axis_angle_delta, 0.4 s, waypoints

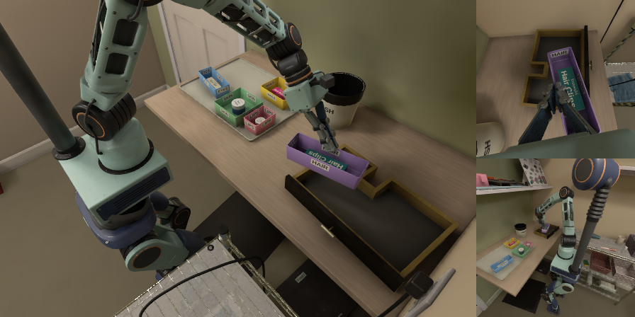R 435 -366 157, 7 -58 -81, -98 -20 6, 2. Base. Camera -81 -650 712, 41 54 -73, 75 -65 -7

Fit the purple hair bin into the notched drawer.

position: -1.8 -5.5 -2.4; rotation: -0.03 -0.01 -1.00 15.4; gripper: 0.0
base: 0.0 0.0 0.0
